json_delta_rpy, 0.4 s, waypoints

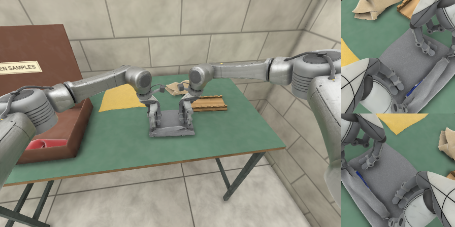R 615 -143 854, -56 1 -83, 80 27 -54, 29, tips 15 28 134, 25 73 136, 7 73 135, -11 43 71. L 616 3 854, -56 0 -83, -80 28 54, 29, tips 15 -28 135, 26 -73 136, 7 -73 135, -11 -43 71. Base. Camera 135 -10 1373, 72 -9 -69, -12 -99 0

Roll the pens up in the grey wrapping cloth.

{"right": {"position": {"x": 30.6, "y": -0.9, "z": 15.3}, "rotation": {"roll": -0.3, "pitch": -13.4, "yaw": 0.0}, "thumb": {"thumb_x": -0.5, "thumb_y": 0.2, "thumb_z": 0.0}, "index": {"index_x": 0.0, "index_y": 0.2, "index_z": 0.0}, "middle": {"middle_x": 0.2, "middle_y": -0.3, "middle_z": 0.1}, "ring": {"ring_x": 0.0, "ring_y": 0.0, "ring_z": 0.1}}, "left": {"position": {"x": 31.3, "y": 0.2, "z": 14.6}, "rotation": {"roll": 0.0, "pitch": -13.1, "yaw": 0.0}, "thumb": {"thumb_x": -0.1, "thumb_y": -0.2, "thumb_z": 0.0}, "index": {"index_x": 0.0, "index_y": -0.1, "index_z": 0.0}, "middle": {"middle_x": 0.0, "middle_y": 0.3, "middle_z": 0.0}, "ring": {"ring_x": 0.0, "ring_y": -0.2, "ring_z": -0.4}}}
